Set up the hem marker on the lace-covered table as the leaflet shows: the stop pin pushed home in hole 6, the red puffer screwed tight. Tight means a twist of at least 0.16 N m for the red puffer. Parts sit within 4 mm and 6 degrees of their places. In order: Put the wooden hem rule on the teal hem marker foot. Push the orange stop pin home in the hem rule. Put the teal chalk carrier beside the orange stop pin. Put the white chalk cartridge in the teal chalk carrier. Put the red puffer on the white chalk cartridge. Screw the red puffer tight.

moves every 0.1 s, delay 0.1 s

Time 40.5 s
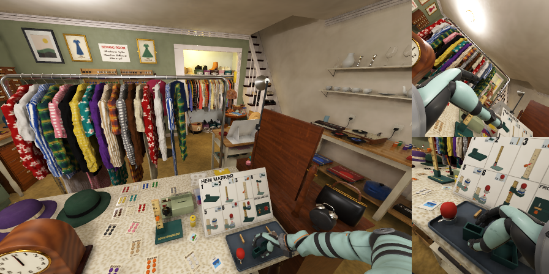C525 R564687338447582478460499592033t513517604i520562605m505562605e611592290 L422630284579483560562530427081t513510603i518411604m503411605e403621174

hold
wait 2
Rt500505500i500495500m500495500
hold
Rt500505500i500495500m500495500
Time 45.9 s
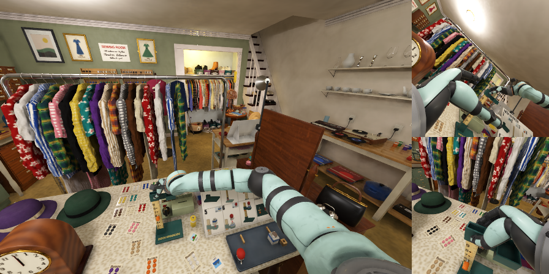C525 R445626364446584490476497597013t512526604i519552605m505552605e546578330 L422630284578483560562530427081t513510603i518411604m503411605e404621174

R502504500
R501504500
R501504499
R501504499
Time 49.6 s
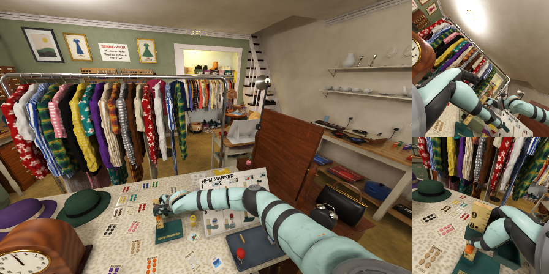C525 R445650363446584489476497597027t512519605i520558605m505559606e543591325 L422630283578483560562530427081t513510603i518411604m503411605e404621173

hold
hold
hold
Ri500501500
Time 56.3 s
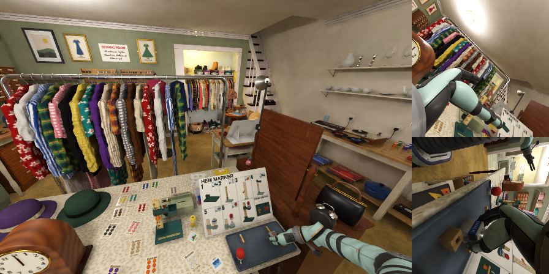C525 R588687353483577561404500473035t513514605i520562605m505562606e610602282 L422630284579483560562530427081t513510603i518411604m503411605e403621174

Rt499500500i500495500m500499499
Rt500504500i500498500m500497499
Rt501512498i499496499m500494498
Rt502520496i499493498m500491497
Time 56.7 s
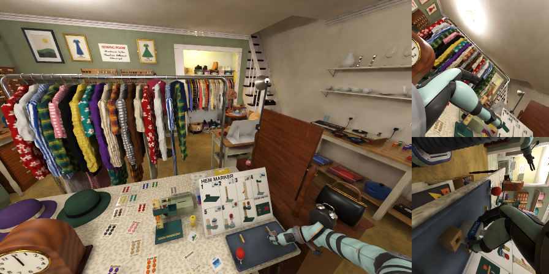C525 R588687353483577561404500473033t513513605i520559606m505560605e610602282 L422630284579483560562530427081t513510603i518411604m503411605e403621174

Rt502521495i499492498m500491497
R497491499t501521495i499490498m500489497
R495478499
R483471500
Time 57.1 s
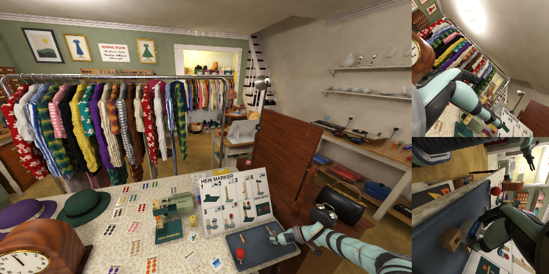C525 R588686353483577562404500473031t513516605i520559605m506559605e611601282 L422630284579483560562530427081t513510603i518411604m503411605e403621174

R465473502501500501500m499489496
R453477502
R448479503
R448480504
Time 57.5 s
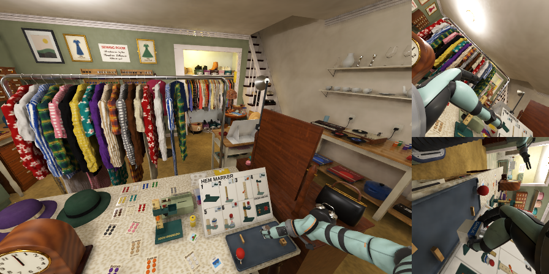C525 R575675354483576562404500473030t513516605i520559606m505559606e615593281 L422630284579483560562530427081t513510603i518411604m503411605e403621174

R449480504
R449479505
R449478505
R449478505
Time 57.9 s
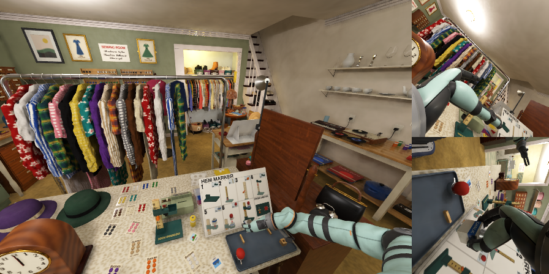C525 R552667356483576562404500473030t513516605i520559606m505559606e614588289 L422630284578483560562530427081t513510603i518411604m503411605e403621174

R450477505
R450477505501500501500
R449477505
R449478505
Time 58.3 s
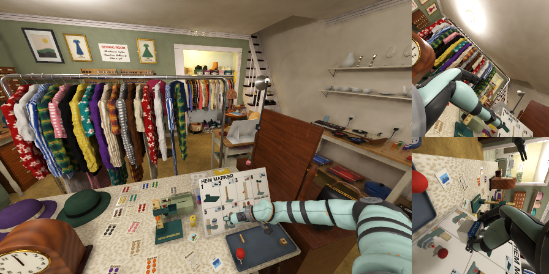C525 R530658359482576563404500473030t513516605i520559606m505559606e606579304 L422630284578483560562530427081t513510603i518411604m503411605e403621174

R450478505
R450479506
R450479506
R450480505
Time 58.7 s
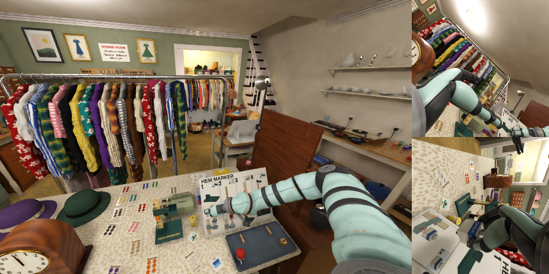C525 R508649362482575563404499473030t513516605i520559606m505559606e588566321 L422630284578483560562529427081t513510603i518411604m503411605e404621174

R449482504
R448485505
R448488504
R451492503499500500500
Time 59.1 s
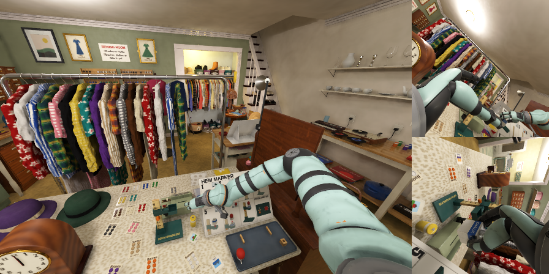C525 R486642365482576563404500473030t513516605i520559606m505559606e567559330 L422630284578483560562530427081t513510603i518411604m503411605e404621174

R456496502
R465499501500500501500
R473500500500499501500
R484500499
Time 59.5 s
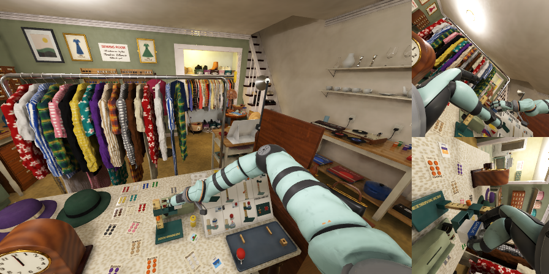C525 R465641367482576562404499473030t513516605i520559606m505559606e547559332 L422630283578483560562529427081t513510603i518411604m503411605e404621173

R494499499500500501500
hold
hold
hold
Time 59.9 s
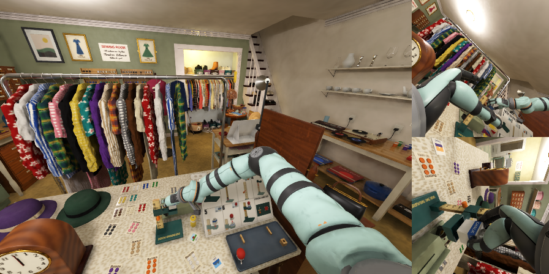C525 R462641367481576562404498473030t513516605i520559606m505559606e545559332 L422630283578483560562529427081t513510603i518411604m503411605e404621173

hold
hold
R502498499
hold
hold
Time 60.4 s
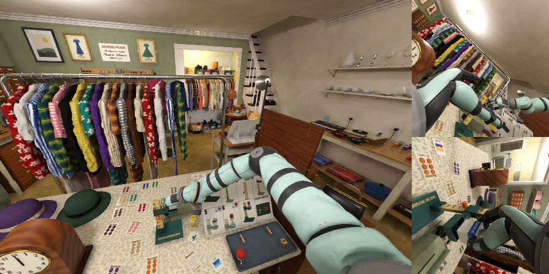C525 R462641367481576562404498473030t513516605i520559606m505559606e546559332 L422630283578483560562529427081t513510603i518411604m503411605e404621173

R501499499
hold
R501500499
R500501498500499501500
R500503497501499502500
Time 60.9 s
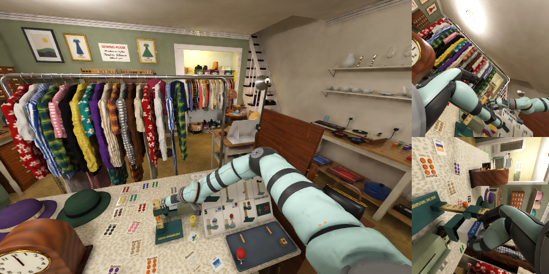C525 R462642367481576562404498472030t513516605i520559606m505559606e546560332 L422630283578483560562530427081t513510603i518411604m503411605e404621173

R501504498
R501504499500500501500
R500504499
R500504499
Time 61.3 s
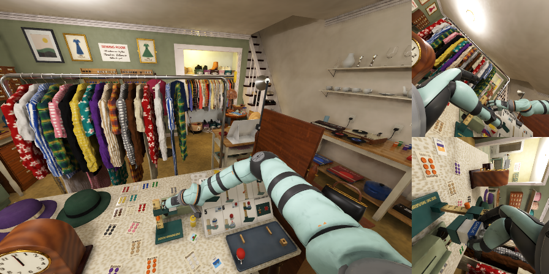C525 R462644367479576562404497472030t513516605i520559606m505559606e547564332 L422630283578483560562530427081t513510603i518411604m503411605e404621173

R500504499
R501504499
R501504499
R501504500
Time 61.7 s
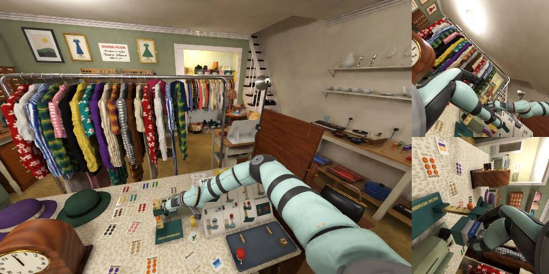C525 R461647367479576562404496472030t513516605i520559606m505559606e547567332 L422630283578483560562530427081t513510603i518411604m503411605e404621173

R501503500
R501501499
R501500499
hold
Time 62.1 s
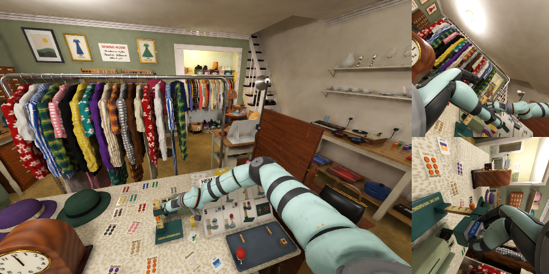C525 R461648367479575562404496472030t513516605i520559606m505559606e547568332 L422630284578483560562530427081t513510603i518411604m503411605e404621174

hold
Rt501518496i499492498m500492497
Rt500508499i500497499m500496499
Rt500499500i500501500m500501500
Rt500499500m500501500
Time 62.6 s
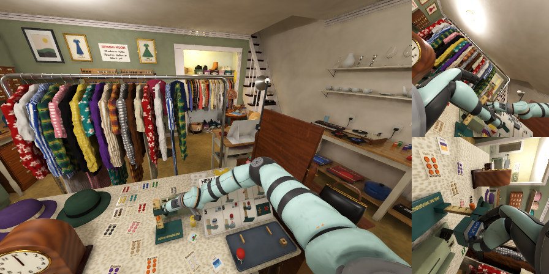C525 R461649367479575562404496472031t513515605i520559605m505559606e547568332 L422630284578483560562530427081t513510603i518411604m503411605e404621174

Rt500499500i500502500m500502500
Rt500499500i500503500m500502500
Rt500496500i500506500m500505500
Rt500491500i501513500m500511500
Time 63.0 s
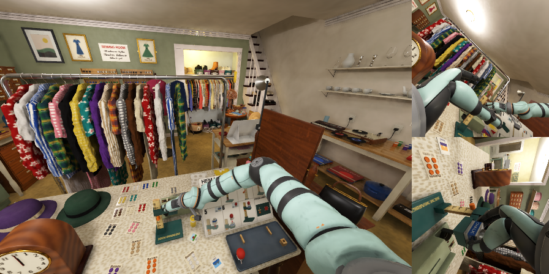C525 R461649367479575562404496472036t513513605i519561605m505561606e547568332 L422630284578483560562530427081t513510603i518411604m503411605e404621174

Ri501516500m500511500
Rt500496499i501515499
Ri501511499
Ri501506499
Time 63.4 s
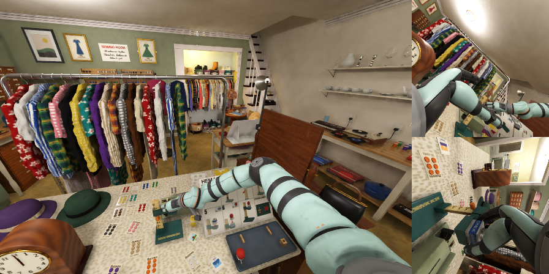C525 R461649367479576562404496472057t513505604i520578605m505573606e547569332 L422630284578483560562530427081t513510603i518411604m503411605e404621174

Ri501502500
Ri501499500
R501498498i501497501e497496500
R503490492t500500501i501496501
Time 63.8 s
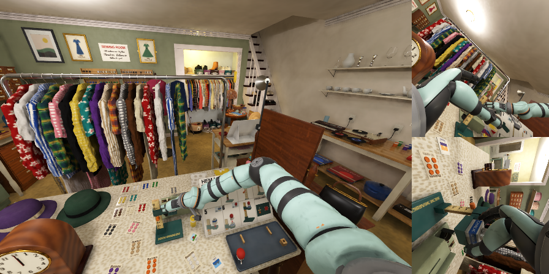C525 R461649367479576562404496472058t513506604i520579604m505573606e547569332 L422630284578483560562530427081t513510603i518411604m503411605e404621174

R507481484i500496501
R520486480496501499500i499496500
R534498480490503498500
R542507482488504498500
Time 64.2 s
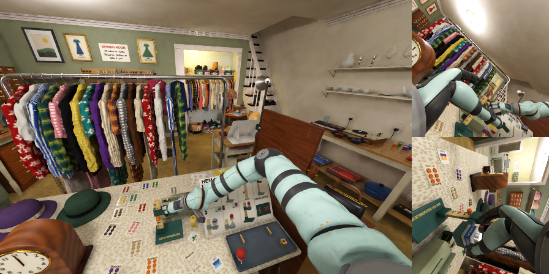C525 R468644360480578559404496473055t513506605i520574605m505573606e550561332 L422630284578483560562530427081t513510603i518411604m503411605e404621174

R546513485488503498500i500499500
R547517487488503497500
R547518487488504497500
R546517487488504497500
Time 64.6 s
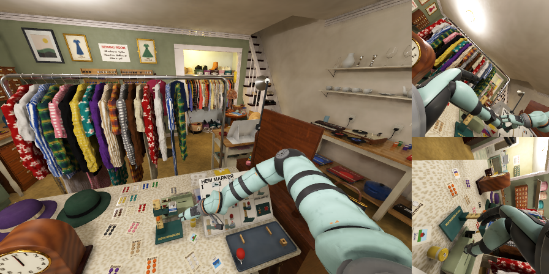C525 R487651353486588545402495480055t513506605i520573605m505573606e564561331 L422630284579483560562530427081t513510603i518411604m503411605e404621174

R546517488488504497500
R546517487488505497500
R546517487488505497500
R546518487488504497500
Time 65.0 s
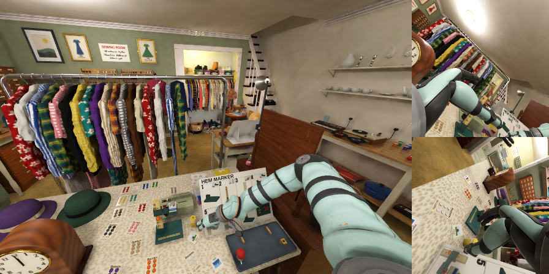C525 R507659347492595529401496487054t513506605i520573605m505573606e578563326 L422630284579483560562530427081t513510603i518411604m503411605e404621174

R545518488488504497500
R544518488488504497500
R543518487489504498500
R539517487490504498500
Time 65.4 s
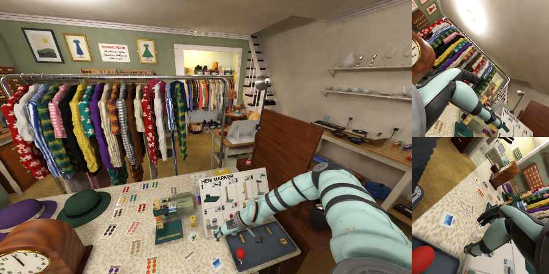C525 R527668341497599512400498494054t513506605i520573605m505573606e589566321 L422630284579483560562530427081t513510603i518411604m503411605e404621174

R533514489492503498500
R527511491494501498500
R521508493496501499500
R512504495
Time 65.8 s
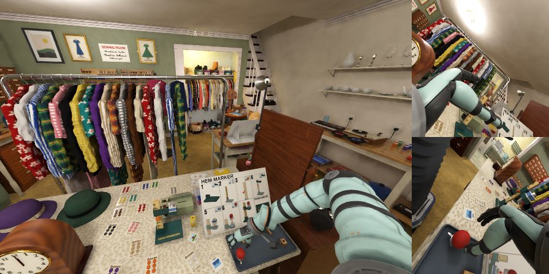C525 R540674336500600501400500498054t513506605i520573605m505573606e595569316 L422630284579483560562530427081t513510603i518411604m503411605e403621174

hold
hold
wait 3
R499498499
hold
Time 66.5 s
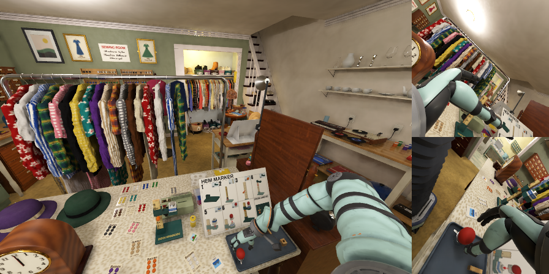C525 R542675335500600500400500498054t513506605i520573605m505573606e597570315 L422630284578483560562530427081t513510603i518411604m503411605e404621174

hold
R499506499500501500500i500499500m500499499
R499513499i500498500
R500515500501501499500t500507500i500495500m500496499
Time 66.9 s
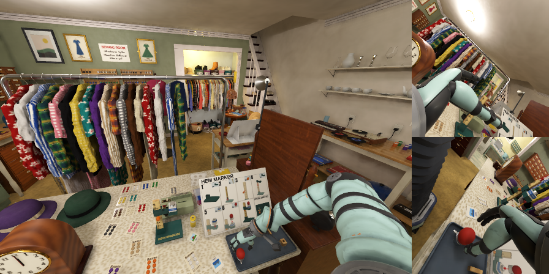C525 R542677335500600500400500499054t513506605i520573605m505573606e596571315 L422630284579483560562530427081t513510603i518411604m503411605e404621174

R500515499t500499500i500499500m500499500
R500513499500501500500t500507500i500497500m500496500
R500509499t500498499i500502500m500502500
R500504499i500502500
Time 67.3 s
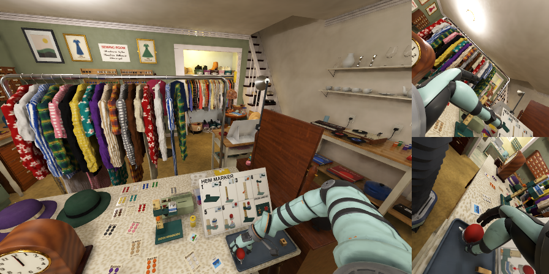C525 R542684335500600500400500500049t513508605i520570605m505570605e595577315 L422630284579483560562530427081t513510603i518411604m503411605e404621174

hold
hold
hold
Rt500504500i500497500m500497500
Rt500507500i500495500m500495500
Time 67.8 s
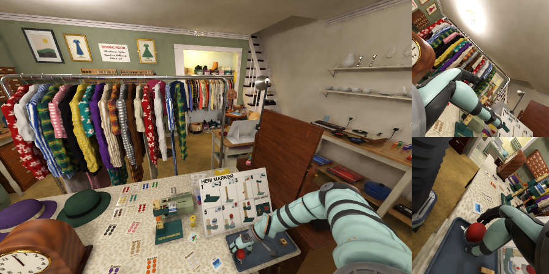C525 R542685335500600500400500500052t513507604i520571605m505572605e594579315 L422630284579483560562530427081t513510603i518411604m503411605e404621174

Ri500495500
Rt500505500i500495500m500495500
Rt500504500i500495500m500496500
Rt500504500i500495500m500496500
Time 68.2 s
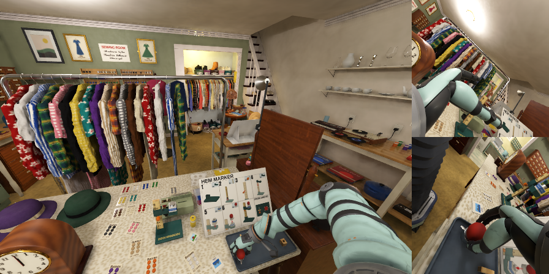C525 R542685335500600500400500500039t513514604i520565605m505566605e594579315 L422630284579483560562530427081t513510603i518411604m503411605e404621174

Ri500495500m500496500
Rt500499500i501500500m500496500
Ri500501500m500496500
Rt500501500i500499500m500501500
